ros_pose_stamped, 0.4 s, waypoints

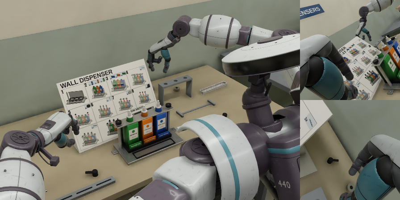R 907 -77 975, -3 0 -100, 74 67 -2, 26, tips 21 26 153, 22 90 155, 8 54 93. L 505 451 1014, 42 -41 -81, -58 57 -58, 4, tips 21 -41 153, 24 -76 155, 8 -54 93. Base. Camera -383 575 1671, 77 -36 -52, -43 -90 -2
right_pose: {position: {x: 0.9069, y: -0.0773, z: 0.9751}, orientation: {x: -0.407, y: -0.914, z: 0.006, w: 0.011}}
right_gripper: {position: 0.0260}
right_thumb: {thumb_x: 0.0210, thumb_y: 0.0256, thumb_z: 0.1534}
right_index: {index_x: 0.0220, index_y: 0.0903, index_z: 0.1550}
right_middle: {middle_x: 0.0085, middle_y: 0.0539, middle_z: 0.0926}
left_pose: {position: {x: 0.5045, y: 0.4510, z: 1.0137}, orientation: {x: -0.366, y: 0.879, z: -0.281, w: 0.121}}
left_gripper: {position: 0.0042}
left_thumb: {thumb_x: 0.0211, thumb_y: -0.0406, thumb_z: 0.1530}
left_index: {index_x: 0.0235, index_y: -0.0762, index_z: 0.1554}
left_middle: {middle_x: 0.0080, middle_y: -0.0543, middle_z: 0.0926}
base: {forward: 0.0000, left: 0.0000, turn_left: 0.000}

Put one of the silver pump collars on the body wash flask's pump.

right_pose: {position: {x: 1.0094, y: -0.0854, z: 0.8516}, orientation: {x: -0.357, y: -0.934, z: 0.006, w: 0.010}}
right_thumb: {thumb_x: 0.0211, thumb_y: 0.0256, thumb_z: 0.1534}
right_index: {index_x: 0.0212, index_y: 0.0900, index_z: 0.1549}
right_middle: {middle_x: 0.0089, middle_y: 0.0538, middle_z: 0.0924}
left_pose: {position: {x: 0.5044, y: 0.4514, z: 1.0138}, orientation: {x: -0.366, y: 0.878, z: -0.282, w: 0.121}}
left_gripper: {position: 0.0044}
left_thumb: {thumb_x: 0.0213, thumb_y: -0.0411, thumb_z: 0.1530}
left_index: {index_x: 0.0234, index_y: -0.0760, index_z: 0.1553}
left_middle: {middle_x: 0.0080, middle_y: -0.0543, middle_z: 0.0927}
base: {forward: -0.0002, left: -0.0002, turn_left: 0.000}
